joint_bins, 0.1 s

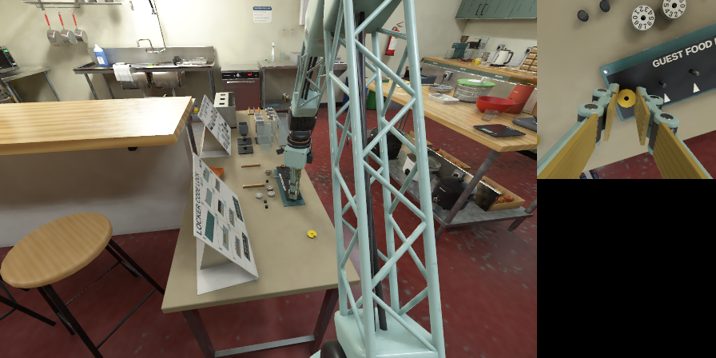R joints 28 34 114 0 32 -67, 645 -320 60, 0 0 -100, 63 -78 0, 24. Torso joints 34. Base. Head -31 36. Camera 55 165 680, 69 -41 -59, -51 -86 0

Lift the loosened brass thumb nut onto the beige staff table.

128 128 128 128 128 97 0 128 128 128 128 128 128
